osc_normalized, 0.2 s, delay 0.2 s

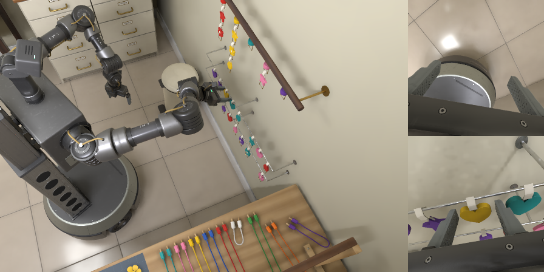R 740 -352 799, 82 -33 -47, -38 -93 0, 60. L 420 131 577, 0 0 -100, 39 -92 0, 110. Base. Camera -29 -882 2085, 36 30 -88, 70 -71 4

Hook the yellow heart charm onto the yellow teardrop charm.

[0.002, 0.001, -0.002, -0.001, 0.005, 0.001, 0.19, 0.000, 0.000, 0.000, 0.000, 0.000, 0.000, -1.00, 0.000, 0.000, 0.000]
